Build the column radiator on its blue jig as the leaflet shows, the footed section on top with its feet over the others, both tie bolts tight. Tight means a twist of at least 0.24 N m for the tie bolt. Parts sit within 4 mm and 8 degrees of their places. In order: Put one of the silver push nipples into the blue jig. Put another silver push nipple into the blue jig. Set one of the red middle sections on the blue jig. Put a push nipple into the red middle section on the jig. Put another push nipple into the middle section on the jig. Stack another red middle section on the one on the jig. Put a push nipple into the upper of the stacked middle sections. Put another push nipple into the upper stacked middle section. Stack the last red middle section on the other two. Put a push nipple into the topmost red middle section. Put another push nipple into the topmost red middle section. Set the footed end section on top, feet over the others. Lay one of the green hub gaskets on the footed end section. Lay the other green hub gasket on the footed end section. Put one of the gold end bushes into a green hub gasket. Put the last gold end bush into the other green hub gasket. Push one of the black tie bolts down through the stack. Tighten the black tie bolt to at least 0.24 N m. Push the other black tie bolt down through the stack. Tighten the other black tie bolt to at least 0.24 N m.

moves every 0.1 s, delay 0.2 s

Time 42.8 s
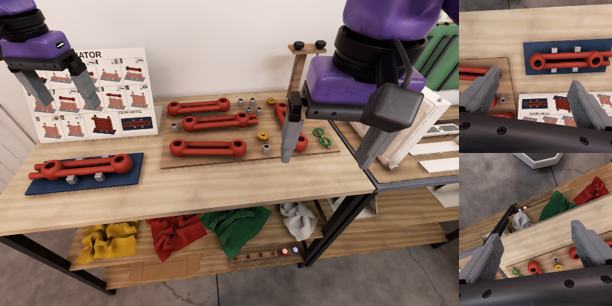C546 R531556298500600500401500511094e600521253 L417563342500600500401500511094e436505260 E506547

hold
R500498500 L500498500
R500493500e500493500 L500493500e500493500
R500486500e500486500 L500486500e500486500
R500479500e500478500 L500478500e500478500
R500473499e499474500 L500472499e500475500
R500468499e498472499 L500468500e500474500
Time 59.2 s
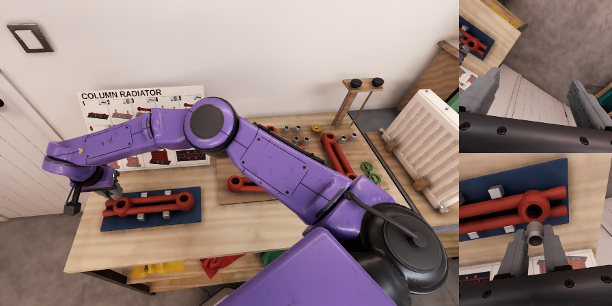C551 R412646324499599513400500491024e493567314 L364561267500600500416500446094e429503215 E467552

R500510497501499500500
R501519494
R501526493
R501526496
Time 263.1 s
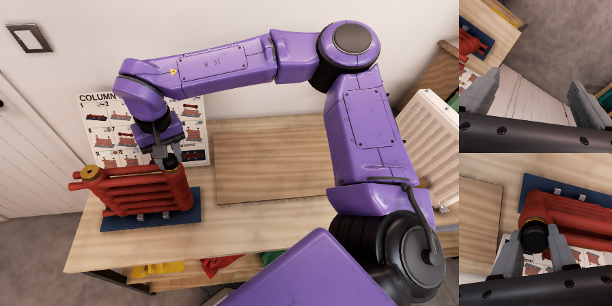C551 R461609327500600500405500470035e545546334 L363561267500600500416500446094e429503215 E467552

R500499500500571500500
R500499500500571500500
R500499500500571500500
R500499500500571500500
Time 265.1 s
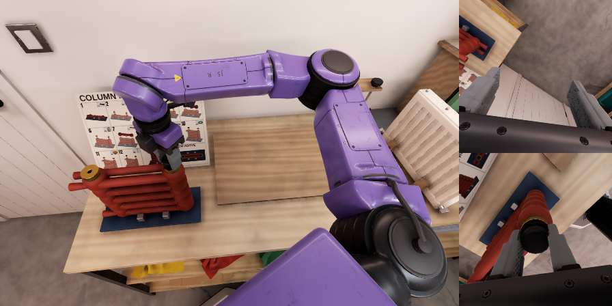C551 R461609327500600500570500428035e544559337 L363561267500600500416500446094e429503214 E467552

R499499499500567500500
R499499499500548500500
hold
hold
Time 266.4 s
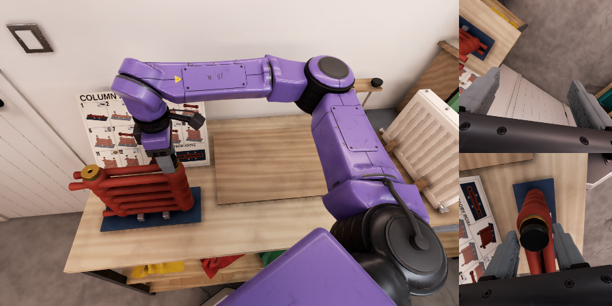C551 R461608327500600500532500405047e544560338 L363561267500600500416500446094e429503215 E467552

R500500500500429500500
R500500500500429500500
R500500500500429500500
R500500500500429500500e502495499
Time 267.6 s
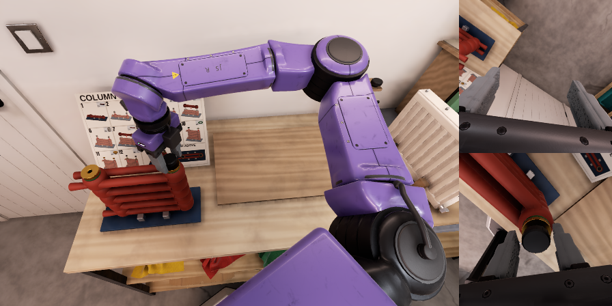C551 R461608327500600500526500597047e545550335 L363561267500600500416500446094e429503215 E467552

R500499500500429500500
R500500500500429500500
R500500500500429500500
R500500500500429500500e500498499
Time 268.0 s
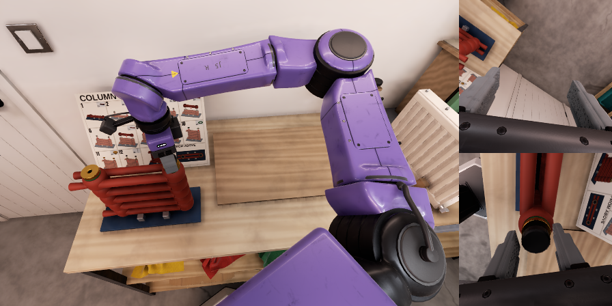C551 R461609327500600500445500583047e545548334 L363561267500600500416500446094e429503214 E467552

R500499500500429500500
R500500500500429499500
R500500500500429499500
R500500500500429499500
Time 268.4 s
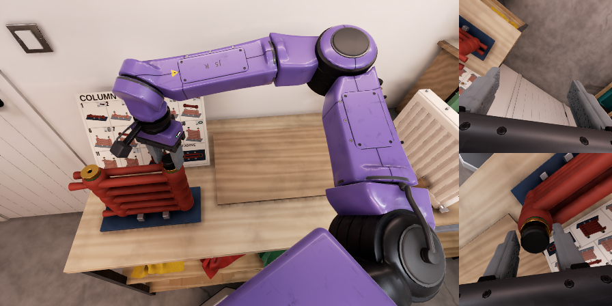C551 R461608327499600500401499513047e545547334 L363561267500600500416500446094e429503215 E467552

R500499500500434500479
R500499500500457500500
R501500500500487500500
R500500499500524500500
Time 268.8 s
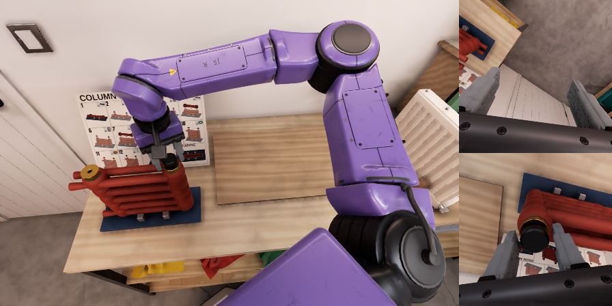C551 R461608327500600500422500437036e545545333 L363561267500600500416500446094e429503215 E467552

R500500499500550500500
R500500499500565500500
R500500499500570500500e500507503
R500500499500571500500
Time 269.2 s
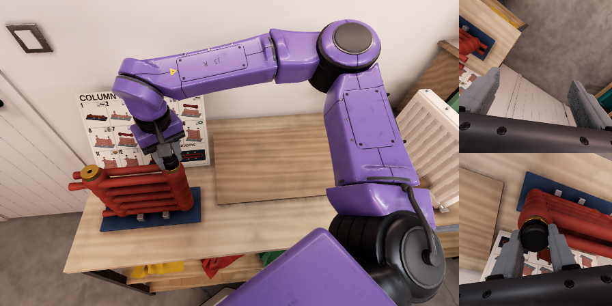C551 R461608327500600500408500460035e545545333 L363561267500600500416500446094e429503214 E467552

R500500499500571500500
R499500499500571501500
R499500499500571501500
R499500499500571501500
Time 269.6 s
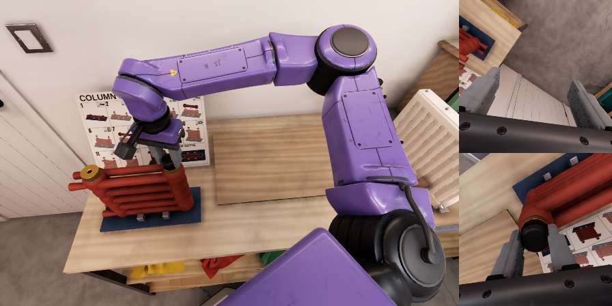C551 R461609327500600500409500542035e545548334 L363561267500600500416500446094e429503214 E467552

R499500499500572501500
R499500499500571501500
R499500499500571501500
R499500499500571500500e500509503
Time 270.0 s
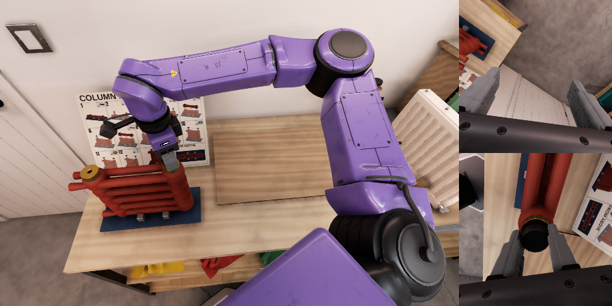C551 R461609327500600500472500596035e545549335 L363561267500600500416500446094e429503214 E467552

R499500499500571500500
R499499499500571500500
R499499500500571500500
R499499500500571500500
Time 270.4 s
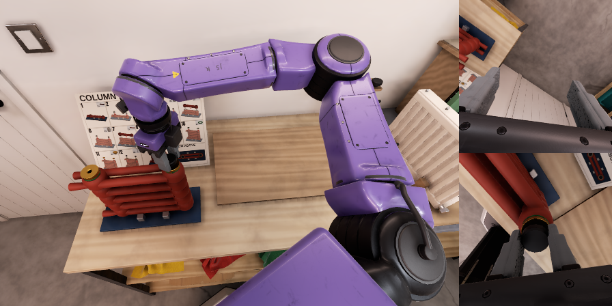C551 R461609326500600500553500585035e545552336 L363561267500600500416500446094e429503214 E467552

R499499500500571500500
R499499500500571500500e499511503
R499499500500571500500
R500499500500572500500
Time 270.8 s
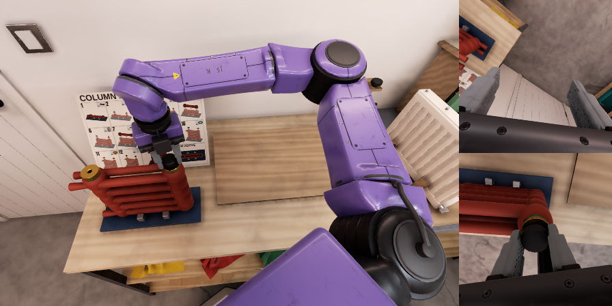C551 R461609327500600500599500516035e545555336 L363561267500600500416500446094e429503214 E467552

R500499500500572500500
R500499500500571500500
R500499500500571500500
R500499500500571500500
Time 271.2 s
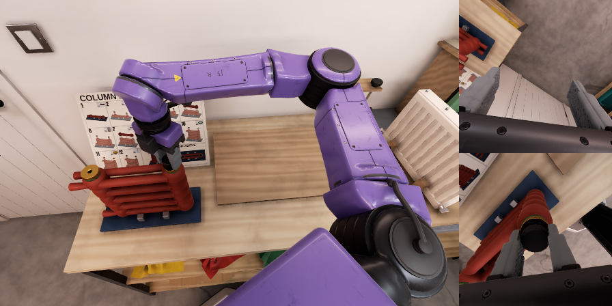C551 R461609327500600500577500436035e545559337 L363561267500600500416500446094e429503214 E467552

R500499500500567500500
R500499499500547500500
R500499499500525500500
hold
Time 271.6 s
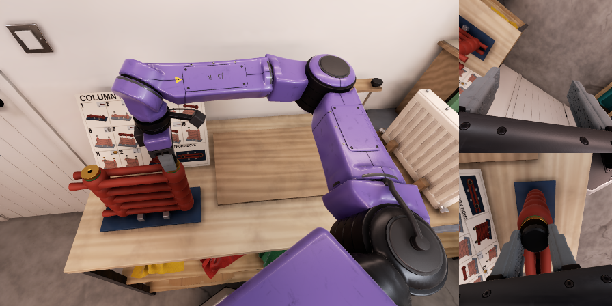C551 R461609327500600500505500400035e544562338 L363561267500600500416500446094e429503214 E467552

hold
hold
R500499499500495500514
R500499499500488500512
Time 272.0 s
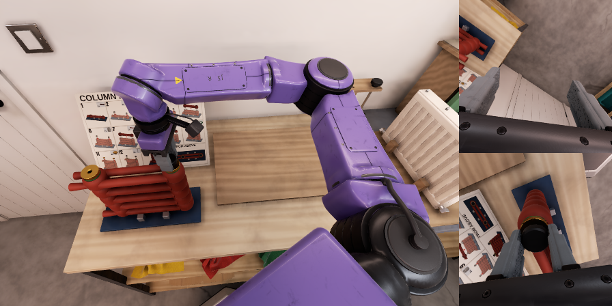C551 R461609327500600500492500400035e544562338 L363561267500600500416500446094e429503214 E467552

R500499499500468500500
R500500500500449500500
R500500500500435500500
R501500501500430500500
